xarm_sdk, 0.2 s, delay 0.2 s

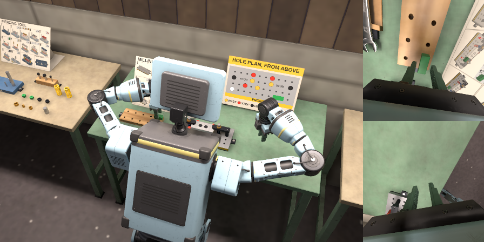R 381 -342 166, 0 0 -100, -84 -55 0, 28. L 466 262 61, 0 0 -100, 100 1 0, 36. Base. Camera -774 -371 1468, 64 25 -73, 33 -94 -4
right.set_servo_cartesian([381.4, -341.7, 165.7, 180.0, -0.2, -56.7])
right.set_gripper_position(215)
left.set_servo_cartesian([465.7, 262.1, 61.0, 179.8, 0.1, 90.4])
left.set_gripper_position(281)
base.move(0.0, 0.0, 0.0)

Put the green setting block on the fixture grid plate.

right.set_servo_cartesian([381.4, -341.6, 165.7, 179.9, -0.2, -56.7])
left.set_servo_cartesian([465.4, 262.1, 41.6, 179.8, 0.2, 90.4])
